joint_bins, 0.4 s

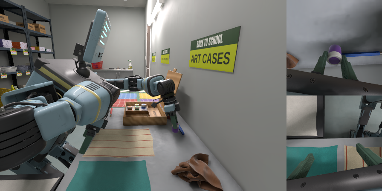R joints 141 66 -92 140 -53 107 -118, 265 -284 90, -43 -14 -89, -29 96 -1, 110. L joints 130 -2 -87 58 80 -82 43, 652 -60 67, 29 -9 -95, 30 95 0, 34. Torso joints 274. Base. Camera 502 -790 398, -3 97 -23, 100 3 2

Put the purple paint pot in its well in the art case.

128 128 128 128 128 128 128 255 145 147 133 160 140 111 149 71 128 128 128 128
